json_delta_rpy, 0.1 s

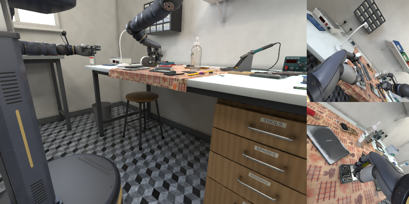R 548 -188 820, 11 -11 -99, 69 -71 15, 2, tips 18 38 124, 25 57 126, 6 52 124, -10 43 56, -22 41 51. L 471 229 904, 29 -96 0, -96 -29 0, 35, tips 15 -22 124, 24 -72 125, 6 -72 125, -10 -40 66, -22 -39 59. Base. Camera -283 -670 856, 82 49 -29, 52 -86 0

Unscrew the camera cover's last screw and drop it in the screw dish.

{"right": {"position": {"x": -0.1, "y": 0.2, "z": -1.3}, "grip": 0.00}}
